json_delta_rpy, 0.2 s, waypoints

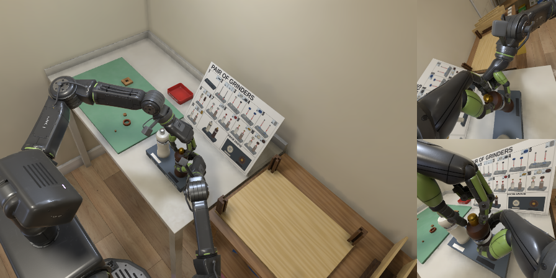R 519 93 109, -12 78 -61, 99 15 0, 41, tips 15 17 124, 24 74 125, 6 73 124, -10 43 56, -22 42 51. L 515 98 181, -1 0 -100, -54 84 0, 24, tips 15 -26 124, 24 -66 126, 6 -66 126, -10 -40 66, -22 -39 59. Base. Camera 82 -447 1113, 46 44 -78, 75 -65 7

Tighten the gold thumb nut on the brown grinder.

{"right": {"position": {"x": 0.2, "y": 0.0, "z": -0.1}, "rotation": {"roll": 0.0, "pitch": -0.1, "yaw": 0.0}, "grip": 0.27, "thumb": {"thumb_x": 1.1, "thumb_y": 32.0, "thumb_z": -8.9}, "index": {"index_x": -1.6, "index_y": -14.4, "index_z": -3.0}, "middle": {"middle_x": -0.1, "middle_y": -15.4, "middle_z": -5.2}, "ring": {"ring_x": -0.3, "ring_y": -0.5, "ring_z": 0.4}, "little": {"little_x": 0.7, "little_y": -0.9, "little_z": 0.9}}, "left": {"position": {"x": 0.0, "y": 0.3, "z": 0.5}, "grip": 0.17, "thumb": {"thumb_x": 0.0, "thumb_y": -3.4, "thumb_z": 0.5}, "index": {"index_x": 0.0, "index_y": 5.9, "index_z": 0.0}, "middle": {"middle_x": 0.0, "middle_y": 5.8, "middle_z": 0.0}, "ring": {"ring_x": 0.0, "ring_y": -0.2, "ring_z": 0.0}, "little": {"little_x": 0.2, "little_y": -0.3, "little_z": -0.2}}, "base": {"forward": -0.1, "left": 0.2, "turn_left": 0.0}}
